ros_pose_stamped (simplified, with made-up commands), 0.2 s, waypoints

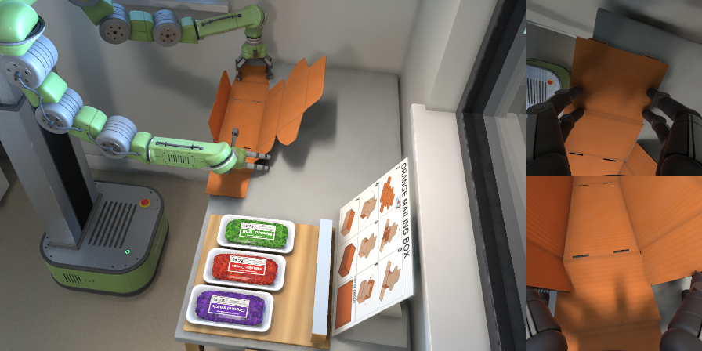R 596 -49 798, 8 70 -71, 99 -11 0, 126, tips 18 -101 127, 18 103 128, -18 102 129, -18 -101 130. L 584 393 797, 0 0 -100, 97 25 0, 90, tips 18 53 147, 18 -53 146, -18 -55 146, -18 52 146. Base. Camera 825 -1262 2104, -8 66 -75, 99 13 1
right_pose: {position: {x: 0.5960, y: -0.0491, z: 0.7982}, orientation: {x: -0.688, y: -0.616, z: -0.285, w: 0.257}}
right_gripper: {position: 0.1261}
right_thumb: {thumb_x: 0.0184, thumb_y: -0.1012, thumb_z: 0.1269}
right_index: {index_x: 0.0184, index_y: 0.1031, index_z: 0.1278}
right_middle: {middle_x: -0.0184, middle_y: 0.1016, middle_z: 0.1290}
right_ring: {ring_x: -0.0184, ring_y: -0.1009, ring_z: 0.1295}
left_pose: {position: {x: 0.5836, y: 0.3927, z: 0.7970}, orientation: {x: -0.612, y: -0.791, z: -0.002, w: 0.001}}
left_gripper: {position: 0.0897}
left_thumb: {thumb_x: 0.0181, thumb_y: 0.0532, thumb_z: 0.1466}
left_index: {index_x: 0.0184, index_y: -0.0525, index_z: 0.1463}
left_middle: {middle_x: -0.0184, middle_y: -0.0548, middle_z: 0.1463}
left_ring: {ring_x: -0.0184, ring_y: 0.0521, ring_z: 0.1463}
base: {forward: 0.0000, left: 0.0000, turn_left: 0.000}

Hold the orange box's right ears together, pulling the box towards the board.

right_pose: {position: {x: 0.5827, y: -0.0354, z: 0.7979}, orientation: {x: -0.665, y: -0.628, z: -0.294, w: 0.278}}
right_thumb: {thumb_x: 0.0185, thumb_y: -0.1008, thumb_z: 0.1276}
right_index: {index_x: 0.0184, index_y: 0.1021, index_z: 0.1286}
right_middle: {middle_x: -0.0184, middle_y: 0.1022, middle_z: 0.1285}
right_ring: {ring_x: -0.0184, ring_y: -0.1021, ring_z: 0.1284}
left_pose: {position: {x: 0.5788, y: 0.3902, z: 0.7797}, orientation: {x: -0.615, y: -0.789, z: 0.000, w: 0.002}}
left_gripper: {position: 0.0914}
left_thumb: {thumb_x: 0.0181, thumb_y: 0.0531, thumb_z: 0.1467}
left_index: {index_x: 0.0184, index_y: -0.0545, index_z: 0.1473}
left_middle: {middle_x: -0.0184, middle_y: -0.0568, middle_z: 0.1473}
left_ring: {ring_x: -0.0184, ring_y: 0.0551, ring_z: 0.1466}
